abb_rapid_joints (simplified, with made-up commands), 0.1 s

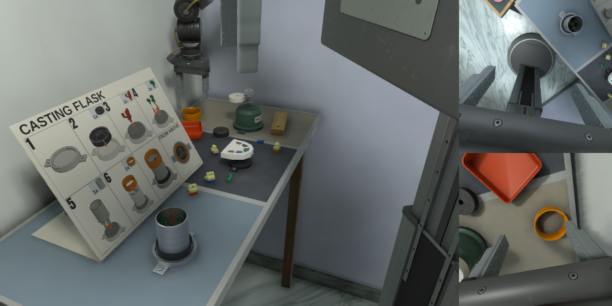R joints 77 78 -121 62 -50 17 25, 328 -745 102, 0 1 -100, 83 -56 -1, 82. L joints 126 4 -94 131 -63 25 -137, 315 27 424, 0 0 -100, 0 -100 0, 110. Torso joints 924. Base. Camera 391 451 519, -13 -87 -48, -99 16 -1
T_ROB_R: MoveAbsJ [77.2,77.9,-120.5,61.6,-49.7,16.9,24.7], v10, fine, tool0;
T_ROB_R: g_MoveTo 82.2;
T_ROB_L: MoveAbsJ [126.2,3.5,-93.9,131.2,-63.5,25.5,-137.4], v10, fine, tool0;
T_ROB_L: g_MoveTo 110.0;
Set_torso [924.0];
Set_base [0.0,0.0,0.0];

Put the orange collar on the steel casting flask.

T_ROB_R: MoveAbsJ [67.4,70.2,-121.6,45.9,-42.1,27.3,24.4], v800, fine, tool0;
T_ROB_L: MoveAbsJ [126.2,3.6,-93.9,131.3,-63.5,25.5,-137.4], v10, fine, tool0;
